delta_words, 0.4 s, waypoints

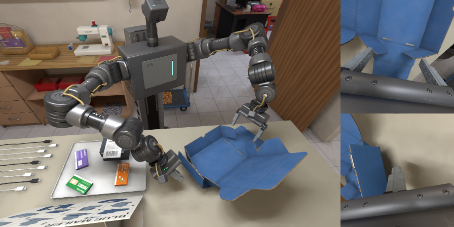R 35 631 307, 59 80 -11, -73 47 -50, 0. L 344 592 519, -17 98 -12, -58 0 81, 110. Base. Camera 1544, -1 68 73, 100 1 0

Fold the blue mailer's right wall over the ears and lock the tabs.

R right 0 L left 2 down 8 near 2 ccw 2 B500500500
